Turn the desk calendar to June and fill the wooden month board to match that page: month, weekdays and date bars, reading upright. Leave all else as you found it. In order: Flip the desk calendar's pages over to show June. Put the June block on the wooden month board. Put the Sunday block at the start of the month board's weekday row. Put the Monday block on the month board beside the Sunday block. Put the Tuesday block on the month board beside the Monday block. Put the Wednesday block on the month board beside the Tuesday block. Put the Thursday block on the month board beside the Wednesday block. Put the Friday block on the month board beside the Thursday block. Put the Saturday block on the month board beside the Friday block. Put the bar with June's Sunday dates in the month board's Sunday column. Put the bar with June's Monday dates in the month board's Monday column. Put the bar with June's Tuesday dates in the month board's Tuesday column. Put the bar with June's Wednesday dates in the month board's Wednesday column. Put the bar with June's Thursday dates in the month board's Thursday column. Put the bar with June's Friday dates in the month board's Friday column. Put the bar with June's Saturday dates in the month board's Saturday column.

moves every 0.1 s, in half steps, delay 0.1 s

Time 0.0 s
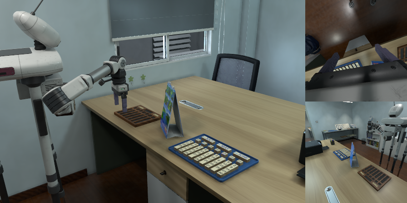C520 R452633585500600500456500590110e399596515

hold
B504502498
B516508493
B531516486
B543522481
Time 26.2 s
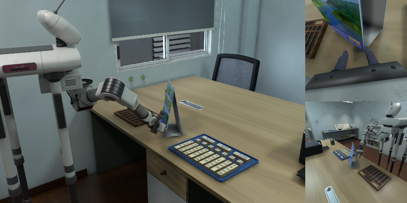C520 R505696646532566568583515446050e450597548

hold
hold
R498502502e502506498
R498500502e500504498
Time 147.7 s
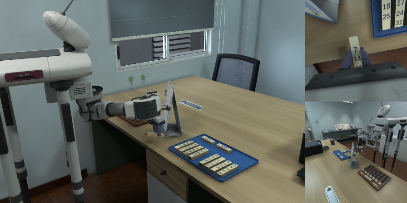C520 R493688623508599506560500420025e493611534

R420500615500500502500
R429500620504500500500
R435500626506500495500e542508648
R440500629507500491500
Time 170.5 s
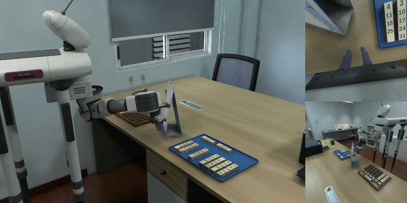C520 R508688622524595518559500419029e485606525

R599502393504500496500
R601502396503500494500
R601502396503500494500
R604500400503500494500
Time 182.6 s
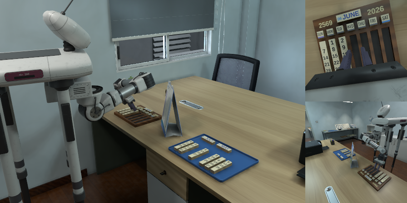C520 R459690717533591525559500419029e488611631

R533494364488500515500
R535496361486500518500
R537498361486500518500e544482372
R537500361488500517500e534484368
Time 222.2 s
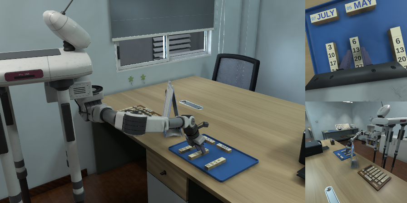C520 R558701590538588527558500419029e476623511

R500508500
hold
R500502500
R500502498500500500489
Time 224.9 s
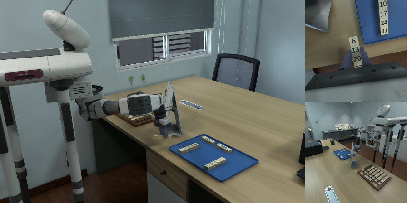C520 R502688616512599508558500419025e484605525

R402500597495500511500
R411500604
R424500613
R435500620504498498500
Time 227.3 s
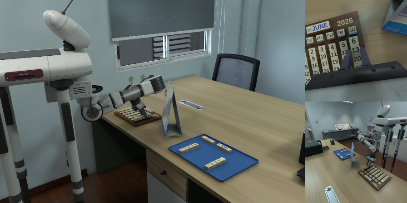C520 R477695703538589527559500419025e498611614

hold
R500500500
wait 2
R500508500
R498516498
R498518498
R500514500
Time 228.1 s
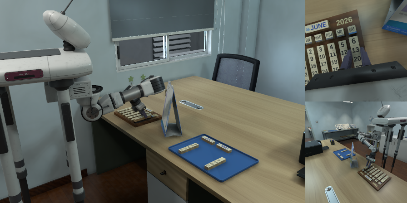C520 R477697703538589527559500419025e498613614

R500510500
R500510500
R500510500
R500508500
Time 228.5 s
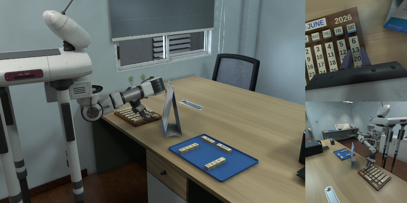C520 R477699703538589527559500419025e498614614

R500508500
hold
hold
R498502500500500500510
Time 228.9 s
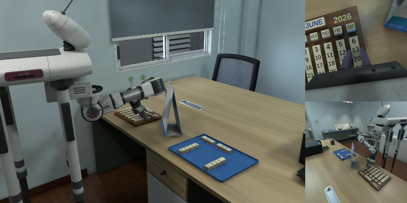C520 R477700703538589527559500419025e498615614

R498502500500500500504
hold
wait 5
R500496500
R500484500
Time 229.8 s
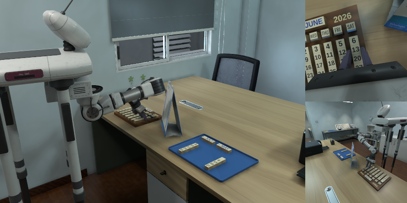C520 R477700703537589527559500419029e498615615

R500466500500500500540
R495446494500500500540
R487430489500500500540
R468414479500500500540
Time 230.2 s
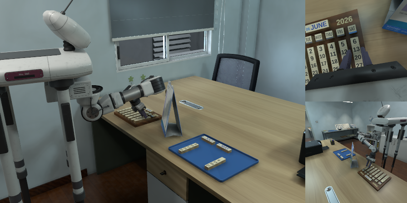C520 R476692702538589527559500419029e498609612

R452408469500500500540e494456481
R444414462500500500534e498474480
R446428462e498484486
R450442465e503502492
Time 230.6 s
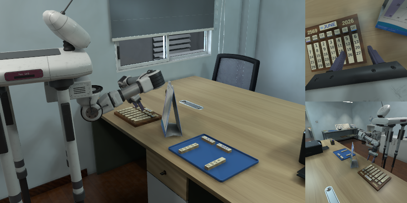C520 R467675696538588528559500419069e497602608

R459454472e504508498
R470470479e500506502
R480480486
R489490493
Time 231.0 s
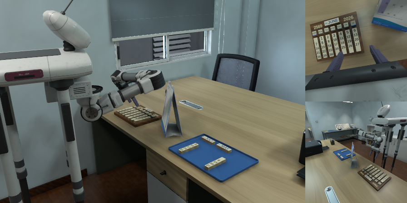C520 R459666690538588527559500419080e498603607

hold
hold
hold
hold
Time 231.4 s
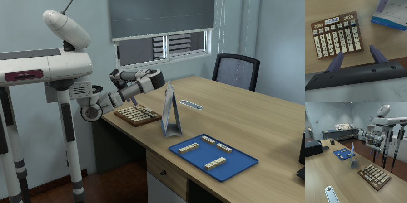C520 R459665690538589527559500419080e498602607

hold
hold
hold
hold
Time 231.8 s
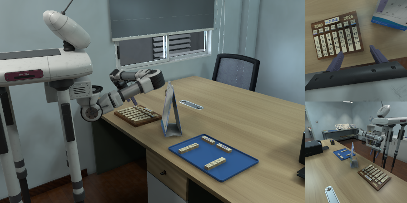C520 R459665690538589527559500419080e498602608

hold
hold
hold
hold
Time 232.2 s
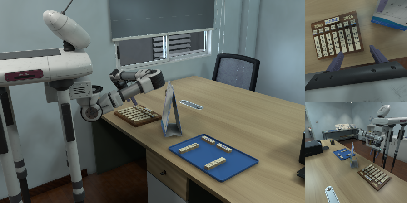C520 R459665690538589527559500419080e498602608

done
